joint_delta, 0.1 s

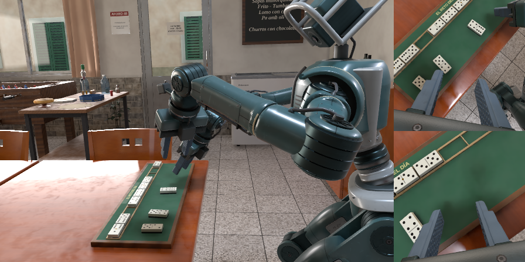R joints 77 -15 -88 73 -137 92 89, 480 164 819, 55 -3 -84, -5 -100 1, 44. L joints 110 101 -91 121 -75 79 -18, 368 386 951, 39 -31 -86, -63 -77 -1, 44. Torso joints 278. Base. Camera -29 1059 1187, 43 -87 -23, -90 -44 -3

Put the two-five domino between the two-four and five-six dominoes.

R499501501500500499500500 L500501500500500500499500 B500501502
